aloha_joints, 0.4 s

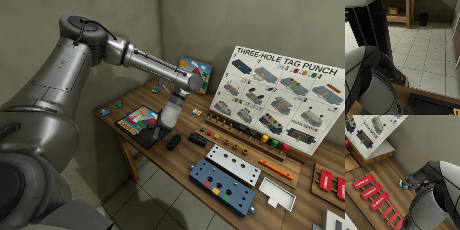R joints 49 116 -53 118 -79 42 -165, 479 -428 1049, 0 0 -100, 99 14 0, 104, tips 9 -10 133, 25 112 135, 7 113 135, -11 113 131. L joints 91 59 -101 108 131 -96 -90, 460 301 916, -19 47 -86, 93 38 0, 31, tips 14 -18 123, 17 -83 124, 7 -47 80, -11 -43 71. Torso joints 679. Base. Head 28 42. Camera 129 38 1384, 66 35 -67, 47 -89 0
[1.593, 1.022, -1.755, 1.877, 2.278, -1.676, -1.562, 0.30, 0.014, -0.018, 0.123, 0.017, -0.083, 0.124, 0.007, -0.047, 0.080, -0.011, -0.043, 0.071, 0.851, 2.026, -0.926, 2.055, -1.386, 0.725, -2.884, 1.00, 0.009, -0.010, 0.133, 0.025, 0.112, 0.135, 0.007, 0.113, 0.135, -0.011, 0.113, 0.131, 0.679, 0.000, 0.000, 0.000, 0.484, 0.729]

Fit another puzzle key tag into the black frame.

[1.535, 1.200, -1.745, 1.691, 2.465, -1.513, -1.412, 0.30, 0.014, -0.018, 0.123, 0.016, -0.084, 0.124, 0.007, -0.047, 0.080, -0.011, -0.043, 0.071, 0.851, 2.027, -0.926, 2.054, -1.384, 0.726, -2.886, 1.00, 0.009, -0.010, 0.133, 0.025, 0.112, 0.135, 0.007, 0.113, 0.135, -0.011, 0.113, 0.131, 0.678, 0.000, 0.000, 0.000, 0.484, 0.729]
